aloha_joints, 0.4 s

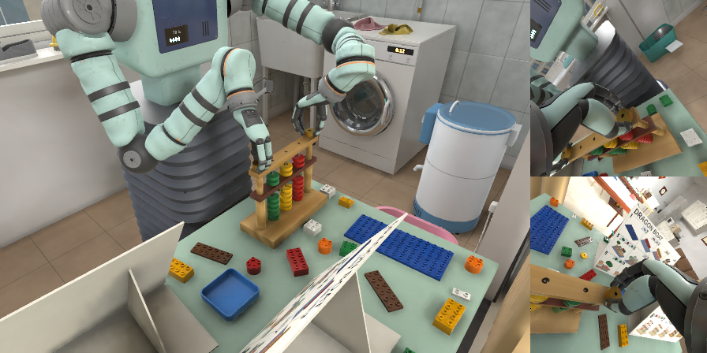R joints 23 5 -32 123 52 -164 127, 400 -106 930, 0 0 -100, 89 -46 0, 19, tips 13 22 104, 20 53 105, 5 55 105. L joints 64 31 -56 84 150 -133 -55, 398 82 930, 0 0 -100, 98 21 0, 19, tips 12 -23 104, 21 -55 105, 5 -54 105. Torso joints 290. Base. Camera 832 -581 1320, -55 63 -55, 76 65 -3
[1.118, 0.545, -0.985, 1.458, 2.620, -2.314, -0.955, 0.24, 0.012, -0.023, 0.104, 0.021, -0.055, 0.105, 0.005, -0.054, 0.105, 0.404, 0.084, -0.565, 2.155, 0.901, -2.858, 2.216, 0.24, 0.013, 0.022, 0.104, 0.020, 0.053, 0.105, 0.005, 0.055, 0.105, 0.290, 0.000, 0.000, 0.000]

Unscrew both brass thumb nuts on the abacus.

[0.973, 0.638, -0.845, 1.612, 2.368, -1.972, -0.721, 0.05, 0.014, -0.035, 0.101, 0.019, -0.049, 0.104, 0.005, -0.048, 0.103, 0.543, 0.528, -0.702, 2.274, 1.027, -2.248, 1.780, 0.04, 0.013, 0.034, 0.101, 0.019, 0.046, 0.103, 0.005, 0.048, 0.102, 0.290, 0.000, 0.000, 0.000]
